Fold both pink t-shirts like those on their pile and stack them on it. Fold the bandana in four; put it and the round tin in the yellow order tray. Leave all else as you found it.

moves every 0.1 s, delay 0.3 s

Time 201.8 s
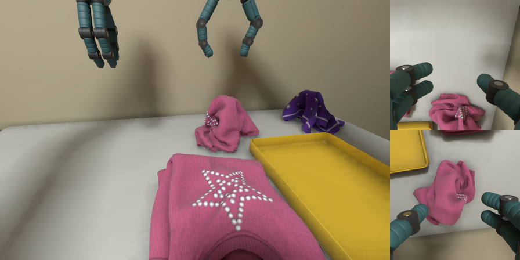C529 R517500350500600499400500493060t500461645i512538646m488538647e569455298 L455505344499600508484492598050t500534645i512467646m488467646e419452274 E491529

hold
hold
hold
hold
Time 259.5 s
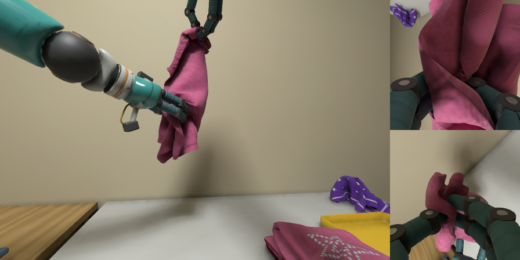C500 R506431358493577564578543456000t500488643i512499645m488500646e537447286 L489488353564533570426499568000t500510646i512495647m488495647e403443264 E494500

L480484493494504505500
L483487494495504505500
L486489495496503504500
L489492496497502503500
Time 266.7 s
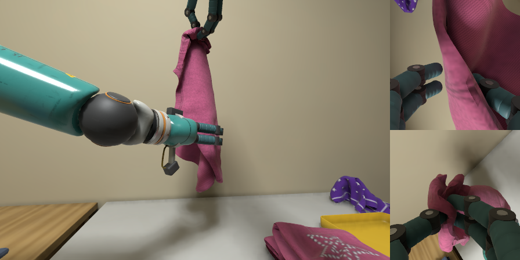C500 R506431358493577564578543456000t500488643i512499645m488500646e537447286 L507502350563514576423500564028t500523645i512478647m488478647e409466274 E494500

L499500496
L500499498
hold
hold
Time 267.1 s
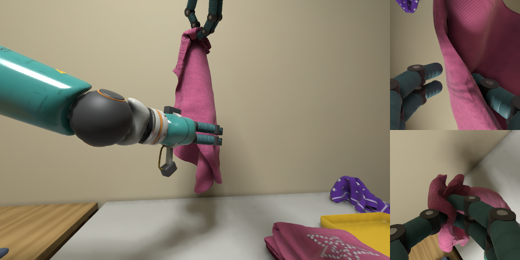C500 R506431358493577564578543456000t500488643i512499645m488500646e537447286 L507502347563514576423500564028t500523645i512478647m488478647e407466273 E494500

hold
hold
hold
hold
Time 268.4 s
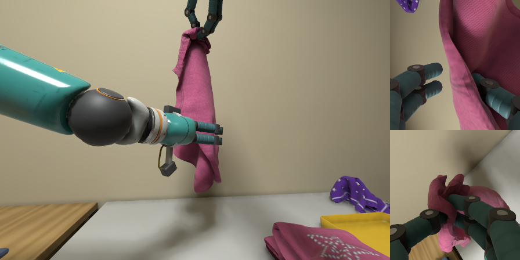C500 R506431358493577564578543456000t500488643i512499645m488500646e537447286 L507502347563514576423500564028t500523645i512478647m488478647e407466273 E494500

L508500492
L508500492
L508500492
L507500493
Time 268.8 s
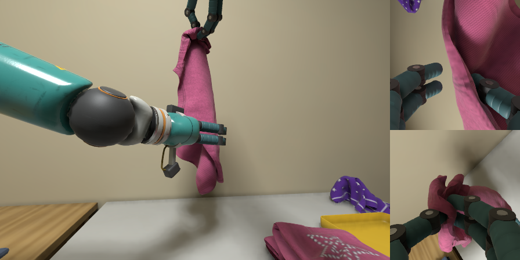C500 R506431358493577564578543456000t500488643i512499645m488500646e537447286 L509502344563514576423500564028t500523645i512478647m488478647e408465274 E494500

L506500494
L505499495
hold
hold
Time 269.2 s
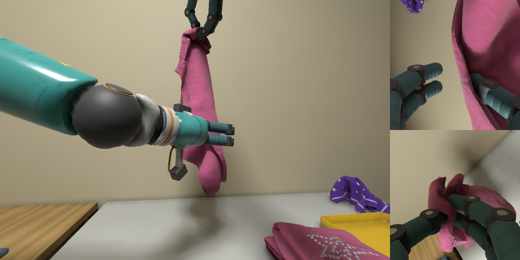C500 R506431358493577564578543456000t500488643i512499645m488500646e537447286 L512502341563514576423500564028t500523645i512478647m488478647e410465275 E494500

hold
hold
hold
hold
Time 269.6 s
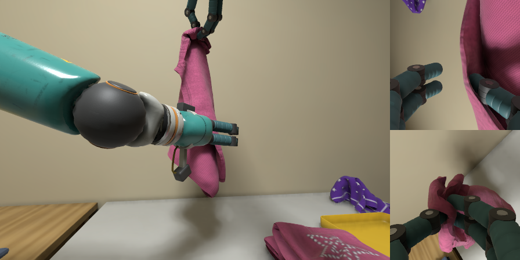C500 R506431358493577564578543456000t500488643i512499645m488500646e537447286 L513501340563514576423500564028t500523645i512478647m488478647e411464275 E494500

hold
L499500501t500496500i500504500m500504500
L499500502t500495500i500505500m500505500
L498500502i500505500m500505500
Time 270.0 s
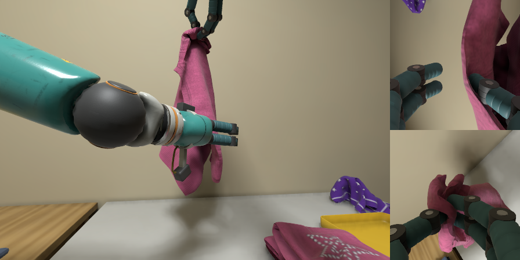C500 R506431358493577564578543456000t500488643i512499645m488500646e537447286 L513501340563514576423500564028t500523645i512478647m488478647e411464275 E494500

L498500502t500495500i500505500m500505500e500498500
L498500502t500495500i500505500m500505500e501498500
L499500502i500505500m500505500e500499500
L499500502t500495500i500505500m500505500
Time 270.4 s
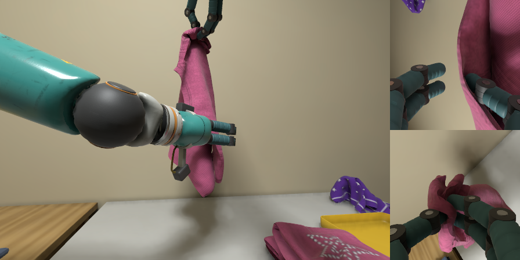C500 R506431358493577564578543456000t500488643i512499645m488500646e537447286 L513501340563514576423500564020t500519645i512482647m488482647e411465275 E494500

L498501502t500495500i500505500m500505500
L498500502t500495500i500505500m500505500
L498500501t500495500i500505500m500505500
Lt500495500i500506500m500506500
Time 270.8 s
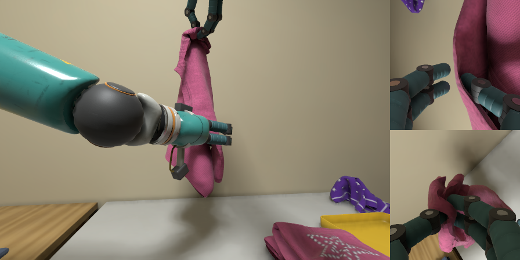C500 R506431358493577564578543456000t500488643i512499645m488500646e537447286 L512501341563514576423500564009t500514645i512487647m488487647e411464275 E494500

L500500500t500495500i500506500m500506500
Lt500495500i500506500m500506500
Li500507499m500507499
Lt500486493i500512494m500512494
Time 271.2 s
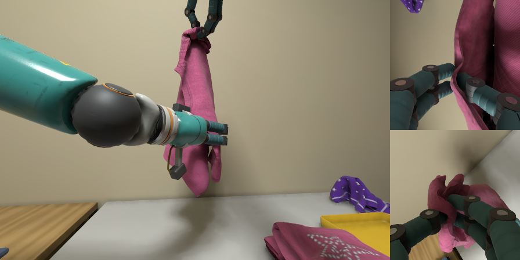C500 R506431358493577564578543456000t500488643i512499645m488500646e537447286 L511501342563514576423500564000t500509646i512493647m488493647e410464274 E494500

Lt500474486i500521489m500521489
Lt500467478i500527484m500527484
hold
hold
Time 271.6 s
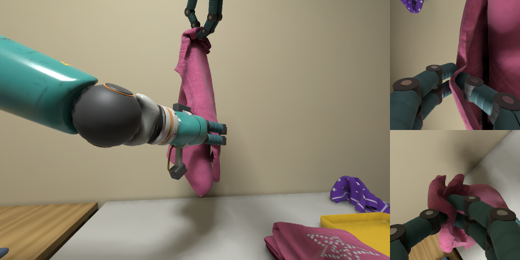C500 R506431358493577564578543456000t500488643i512499645m488500646e537447286 L511501342563514576423500564000t500508647i512495648m488495648e410464274 E494500

hold
hold
R500500500500499499500 L498499500
R500500500500498498500 L495497499499501501500
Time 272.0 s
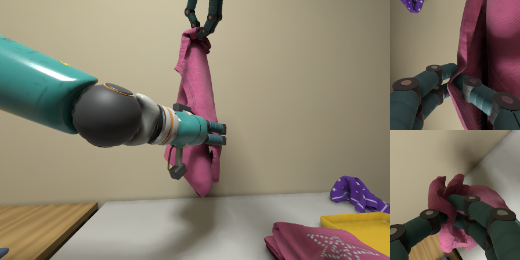C500 R506431358493577564578543456000t500488643i512499645m488500646e537447286 L511501342563514576423500564000t500506646i512495648m488497647e410464274 E494500

R500499500500497498500 L493495499499501502500
R500499499500496497500 L492495499498501502500
R500500500500495496500 L491495498498502502500
R500500500500495496500 L489494498498502502500
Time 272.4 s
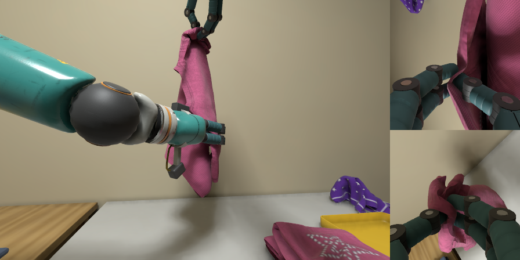C500 R506431358494577563580542457000t500488643i512499645m488500646e537447286 L510501342563515576423500564000t500506646i512495648m488497647e409463274 E494500

R500500500500494495500 L487493499497502503500
R500501500500493494500 L487492498497502503500
R501501500500492494500 L486491498497503503500
R501500500500492494500 L485491498497503504500
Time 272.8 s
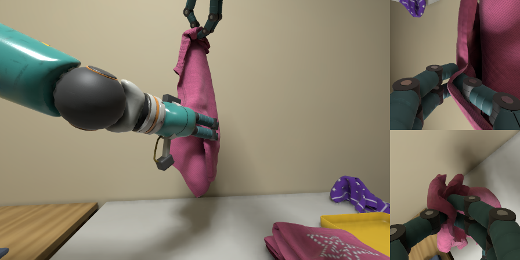C500 R506431358493577563585538463000t500488643i512499645m488500646e537446286 L506499341565519574425500566000t500506646i512496648m488497647e406459271 E494500

R501500500500491493500 L484490498496503504500
R501500499500490492500 L484489498496503504500
R502501499500490492500 L483489498496503504500
R502501499500490492500 L482489498495504505500
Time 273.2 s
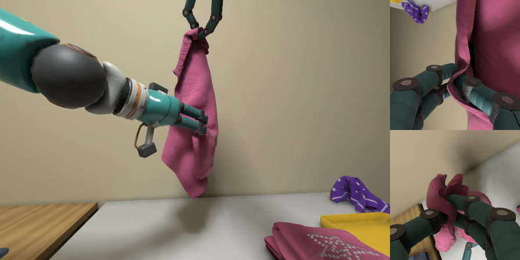C500 R506432358493578562591530473000t500488643i512499645m488500646e538446286 L500495340566525571427499569000t500506646i512496648m488497647e401452267 E494500

R502502499500490492500 L483489498495504505500
R502502499500490492500 L484488499495504505500
R502502499500490492500 L486488499496504506500t500470480
R502501499500489492500 L487488499497503507500
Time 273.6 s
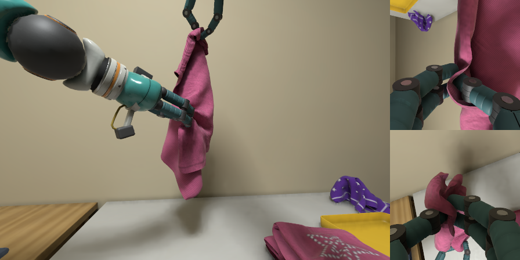C500 R507432357494579561597518487000t500488643i512499645m488500646e539445286 L493491339568534565431499572000t500506646i512496647m488497647e398442260 E494500

R502501499500489493500 L487489499499502507500
R503502499500490493500 L488489499500502507500
R503502499500490492500 L488490499500503508500
R503502499499489492500e507499501 L488489499500503508500
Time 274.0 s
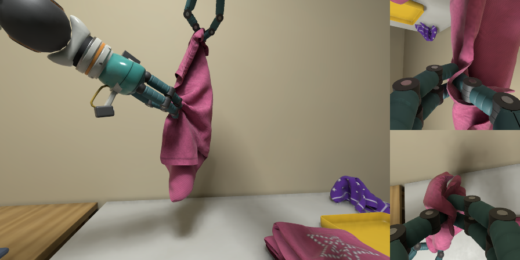C500 R508433357494580560600506502000t500488643i512499645m488500646e540446287 L487486338568543559435498576000t500506646i512496647m488497647e400431254 E494500

R503502498499489492500 L488489499500502508500
R503502498500490493500 L489490499500502508500
R503502498500490493500e509500501 L489488500500502508500
R503503498500489492500 L489489500500502508500
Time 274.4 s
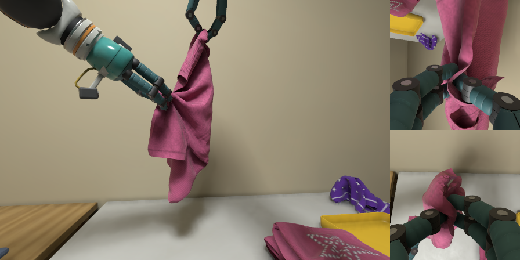C500 R509434356494581559598494518000t500488643i512500645m488500646e542446287 L481481338566550556439491579000t500506646i512496647m488497647e402423249 E494500

R504503498500489493500e511499502 L489489500500503508500
R504504499499489493500e511499502 L490491499500503508500e504493494
R505504499499489493500e511499502 L489490500500502508500e501495494
R504503498500489493500e510500501 L489490500500502507500e501496495
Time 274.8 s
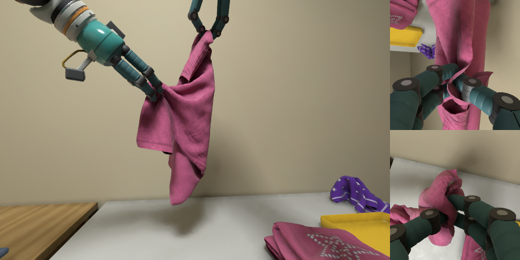C500 R510435355494581558593483533000t500488643i512500645m488500646e545446288 L476477337561557555443484581000t500505646i512496647m488497647e406416245 E494500

R504502497500490493500e510500501 L490489500500502507500e502495495
R505503497500490493500e509500501 L491490500500502508500e503495496
R505506498499489493500e509502502 L491492500500502508500
R505502498500489493500e510499500 L491489500500503507500
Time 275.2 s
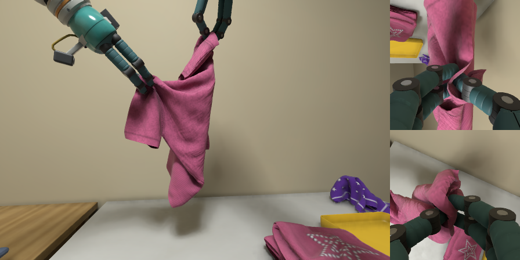C500 R512436355494582556584473548000t500488643i512500645m488500646e550446289 L471473337557564552448478583000t500505646i512496647m488497647e407414242 E494500

R505505498499489493500e510501501 L491492500500503508500e502498499
R505504497500489493500e510501501 L491490501500502508500e502498499
R505505497500489493500e510502501 L492490501500502507500e503498500
R506503497500489493500e510500501 L493490501500502507500e503498500
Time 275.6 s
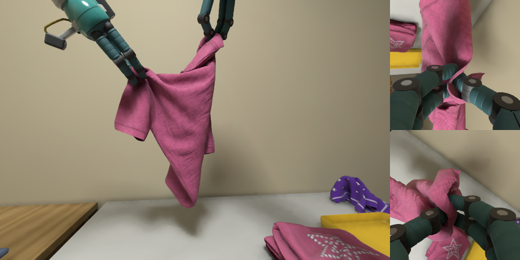C500 R514438354494583555571465560000t500488643i512500645m488500646e554446289 L467469337551570550454473585000t500505646i512496647m488497647e409412241 E494500

R506505497499489493500e510501501 L493492501500502508500e503499501
R506505497499489493500e510501501 L493492501500502508500e503499501
R506504497500489493500e510501500 L494490501500503507500e504498501
R507505497500489493500e513500499 L495491501500503507500e504499502
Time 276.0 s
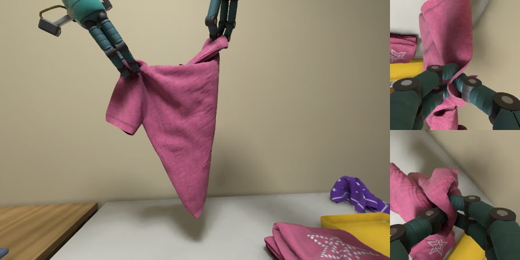C500 R516440353494584554556458571000t500488643i512500645m488500646e559447290 L463465337545575548461468586000t500505646i512496647m488497647e410411240 E494500

R507505497499489494500e515497498 L495492501500502508500e504499503
R507506497499489494500e515497498 L496493502500502507500e505500503
R507506497500489493500e515497498 L496493502500502507500e504500504
R507505496500490493500e515495497 L497493502500502506500e504500503
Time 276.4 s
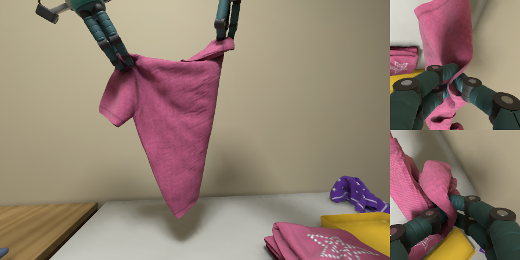C500 R519442351495584553539453579000t500488643i512500645m488500646e564447290 L460461338538580547468464588000t500505646i512497647m488497647e411411241 E494500

R507505496499490494500e515495496 L498494502500502506500e504501504
R506504497499490495500e514495496 L498494501500502506500e504501504
R506504497500491495500e512496496 L499494501500501505500e503501503
R505505497500492496500e510498498 L499496502500501505500e503501504
